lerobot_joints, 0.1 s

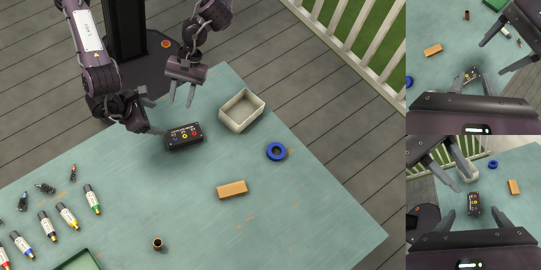R joints 88 15 -101 14 -79 54 -171, 677 -187 942, 7 68 -73, 99 -11 0, 85. L joints 72 -1 -52 52 -70 -37 -104, 664 -106 962, 39 -36 -85, -68 -73 0, 40. Torso joints 700. Camera 1333 -458 2116, -41 27 -87, 45 89 7
{"right_j1.pos": 88.4, "right_j2.pos": 15.3, "right_j3.pos": -101.0, "right_j4.pos": 13.9, "right_j5.pos": -79.5, "right_j6.pos": 53.6, "right_j7.pos": -171.1, "right_grip.pos": 77, "left_j1.pos": 72.0, "left_j2.pos": -1.4, "left_j3.pos": -51.8, "left_j4.pos": 52.4, "left_j5.pos": -69.9, "left_j6.pos": -37.1, "left_j7.pos": -103.9, "left_grip.pos": 36, "t1.pos": 699.8}

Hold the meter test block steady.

{"right_j1.pos": 88.9, "right_j2.pos": 15.4, "right_j3.pos": -100.6, "right_j4.pos": 14.0, "right_j5.pos": -80.2, "right_j6.pos": 53.2, "right_j7.pos": -171.4, "right_grip.pos": 77, "left_j1.pos": 72.4, "left_j2.pos": -1.6, "left_j3.pos": -51.5, "left_j4.pos": 52.4, "left_j5.pos": -70.5, "left_j6.pos": -37.3, "left_j7.pos": -103.4, "left_grip.pos": 36, "t1.pos": 673.6}
